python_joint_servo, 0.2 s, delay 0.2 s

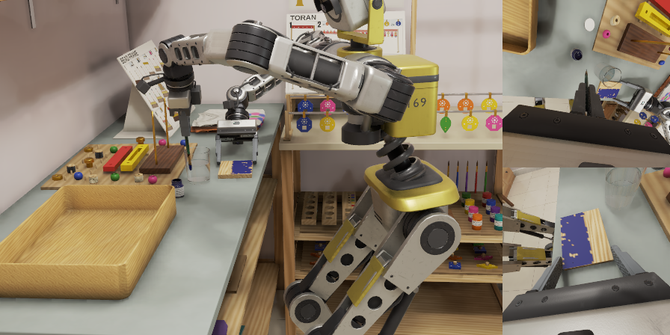R joints 85 99 -113 115 -47 52 -92, 300 -301 17, 13 73 -67, 98 -18 0, 89. L joints 114 9 -107 80 -53 66 52, 445 -72 175, -6 -32 -95, -17 -93 33, 5. Torso joints 317. Base. Camera 506 1539 591, -13 -94 -31, -99 14 -4
right.servo_j([1.475, 1.722, -1.966, 2.012, -0.818, 0.903, -1.599])
right.gripper.move(0.089)
left.servo_j([1.982, 0.154, -1.872, 1.398, -0.919, 1.160, 0.915])
left.gripper.move(0.005)
torso.move(0.317)
base.move(0.000, 0.000, 0.000)

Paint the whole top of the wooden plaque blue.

right.gripper.move(0.079)
left.servo_j([1.981, 0.028, -1.915, 1.177, -0.943, 1.309, 0.850])
left.gripper.move(0.000)
